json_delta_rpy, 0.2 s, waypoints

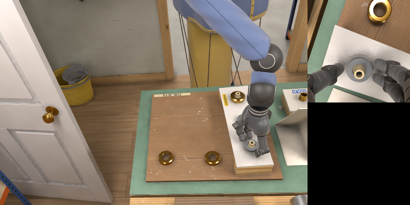R 836 -420 978, -1 0 -100, -100 10 1, 55, tips 0 -40 177, 15 38 178, -15 38 178. Base. Camera 1328 -889 1880, -68 19 -71, 39 91 -13

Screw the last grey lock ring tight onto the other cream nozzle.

{"arm": {"position": {"x": 0.2, "y": 0.8, "z": 0.2}, "rotation": {"roll": 0.1, "pitch": 0.0, "yaw": 24.0}, "grip": 0.37, "thumb": {"thumb_x": 0.0, "thumb_y": -0.2, "thumb_z": 0.0}, "index": {"index_x": 0.0, "index_y": 0.2, "index_z": 0.0}, "middle": {"middle_x": 0.0, "middle_y": 0.2, "middle_z": 0.0}}}
